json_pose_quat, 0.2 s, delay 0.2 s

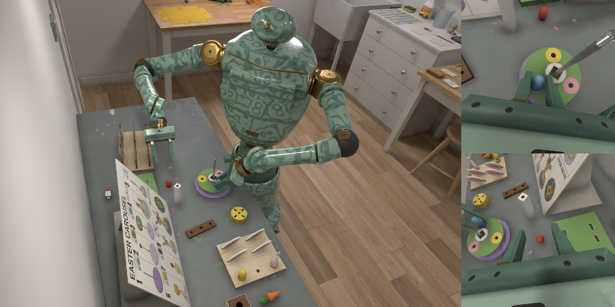R 531 -235 128, 58 49 -65, 64 -77 0, 48. L 491 -24 65, 13 -64 -76, -98 -19 0, 24. Base. Camera 1319 253 1023, -71 -21 -68, -36 93 10
{"right": {"position": [0.531, -0.235, 0.128], "rotation": [0.143, -0.853, -0.310, -0.394], "gripper": 0.048}, "left": {"position": [0.491, -0.024, 0.065], "rotation": [0.222, 0.725, -0.595, 0.269], "gripper": 0.024}, "base": [0.000, 0.000, 0.000]}

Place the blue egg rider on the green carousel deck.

{"left": {"position": [0.495, -0.027, 0.065], "rotation": [0.221, 0.725, -0.594, 0.270], "gripper": 0.015}}
